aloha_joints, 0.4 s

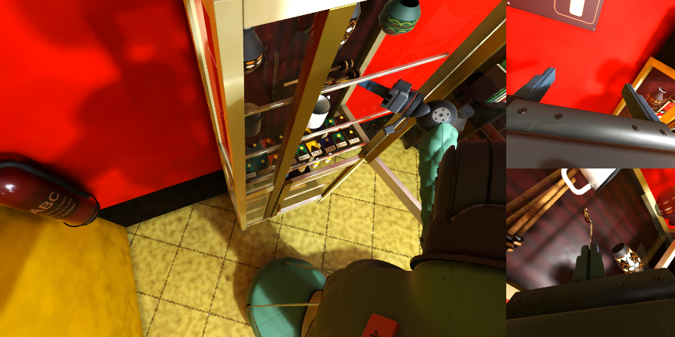R joints -32 -8 78 137 97 -53 -24, 217 -651 1228, 97 -22 -5, 22 86 46, 2. L joints 60 42 -36 112 -90 42 -7, 808 95 1587, 45 -89 -7, -89 -45 5, 110. Torso joints 944. Camera 313 -54 1743, 15 -38 -91, -91 -41 2
[1.039, 0.727, -0.620, 1.947, -1.567, 0.735, -0.121, 1.00, -0.562, -0.135, 1.359, 2.399, 1.696, -0.930, -0.424, 0.02, 0.944]

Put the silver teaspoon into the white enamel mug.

[1.038, 0.726, -0.621, 1.944, -1.566, 0.735, -0.123, 1.00, -0.613, -0.153, 1.352, 2.414, 1.842, -1.010, -0.374, 0.00, 0.944]
